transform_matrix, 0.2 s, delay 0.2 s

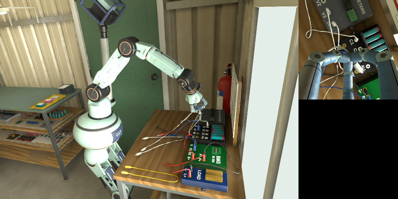R 605 76 171, 22 40 -89, 61 -77 -19, 0, tips 0 -5 134, 9 6 133, -7 3 134. Base. Camera 714 -1020 711, -33 86 -39, 94 32 -9
matrix: 0.761 0.611 0.219 0.605 0.502 -0.768 0.397 0.076 0.411 -0.192 -0.891 0.171; gripper: 0.000; thumb: 0.000 -0.005 0.134; index: 0.009 0.006 0.133; middle: -0.007 0.003 0.134
base: 0.000 0.000 0.000

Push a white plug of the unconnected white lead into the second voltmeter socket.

matrix: 0.799 0.554 0.234 0.638 0.303 -0.707 0.639 0.165 0.519 -0.440 -0.733 0.167; thumb: 0.000 0.007 0.124; index: -0.004 -0.003 0.122; middle: 0.010 -0.006 0.120
